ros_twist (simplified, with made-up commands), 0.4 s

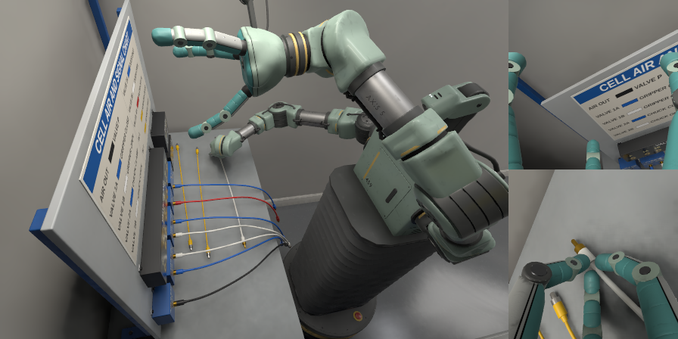R 559 -509 865, 7 -70 -71, -7 71 -70, 9, tips 0 -13 147, 11 4 146, -11 5 146. L 654 40 1536, 98 0 -17, 0 -100 0, 142, tips 0 82 147, 71 -41 147, -71 -41 147. Base. Camera 639 403 1732, -19 -65 -74, -98 20 8

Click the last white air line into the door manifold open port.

right_twist: {linear: {x: 0.002, y: 0.001, z: -0.011}, angular: {x: 0.00, y: 0.00, z: 0.00}}
right_gripper: {position: 0.000}
right_thumb: {thumb_x: 0.000, thumb_y: 0.013, thumb_z: -0.006}
right_index: {index_x: -0.017, index_y: -0.009, index_z: -0.008}
right_middle: {middle_x: 0.017, middle_y: -0.009, middle_z: -0.008}
left_twist: {linear: {x: 0.000, y: 0.002, z: 0.000}, angular: {x: 0.00, y: 0.00, z: 0.00}}
left_gripper: {position: 0.142}
left_thumb: {thumb_x: 0.000, thumb_y: 0.000, thumb_z: 0.000}
left_index: {index_x: 0.000, index_y: 0.000, index_z: 0.000}
left_middle: {middle_x: 0.000, middle_y: 0.000, middle_z: 0.000}
cmd_vel: {linear: {x: 0.000, y: 0.000}, angular: {z: 0.000}}
